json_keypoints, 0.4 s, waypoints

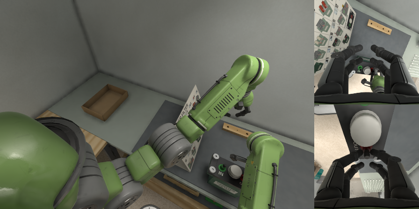R 438 -250 981, 1 -30 -95, 100 -2 2, 16, tips 18 -15 148, 18 16 148, -18 15 147, -18 -14 147. L 597 -80 1172, 30 -16 -94, 26 -93 24, 18, tips 19 17 147, 18 -17 147, -18 -17 147, -18 17 146. Base. Camera 104 35 1636, 60 31 -74, 46 -89 0
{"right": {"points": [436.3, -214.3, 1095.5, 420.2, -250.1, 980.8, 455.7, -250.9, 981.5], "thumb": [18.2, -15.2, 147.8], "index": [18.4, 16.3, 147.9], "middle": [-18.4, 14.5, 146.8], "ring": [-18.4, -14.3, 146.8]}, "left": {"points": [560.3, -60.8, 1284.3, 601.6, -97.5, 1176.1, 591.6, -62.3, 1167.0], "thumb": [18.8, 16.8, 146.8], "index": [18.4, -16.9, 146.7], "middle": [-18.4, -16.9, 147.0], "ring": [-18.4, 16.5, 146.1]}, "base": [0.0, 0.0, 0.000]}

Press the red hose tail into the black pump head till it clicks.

{"right": {"points": [436.4, -214.5, 1095.1, 420.6, -250.2, 980.3, 455.3, -251.1, 981.1], "thumb": [18.2, -15.3, 146.4], "index": [18.4, 15.5, 146.3], "middle": [-18.4, 5.6, 146.8], "ring": [-18.4, -5.3, 146.9]}, "left": {"points": [560.5, -61.0, 1284.1, 601.9, -97.9, 1176.0, 591.7, -62.1, 1166.7], "thumb": [18.8, 17.1, 146.9], "index": [18.4, -17.2, 146.8], "middle": [-18.4, -17.2, 147.0], "ring": [-18.4, 15.8, 146.1]}}
